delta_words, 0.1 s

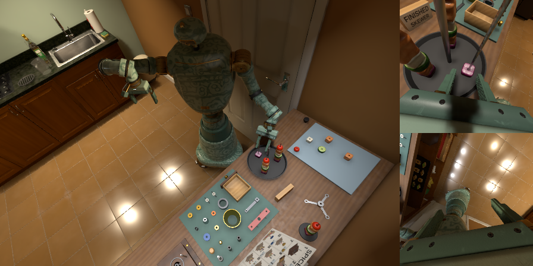R -424 700 756, 0 100 0, -99 0 16, 110. L 170 1064 621, -37 71 -60, -84 1 54, 46. Base. Camera 1980, -15 80 58, 98 19 0

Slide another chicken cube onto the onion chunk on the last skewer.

R right 0 L right 33 up 20 away 12 ccw 8 B500500500
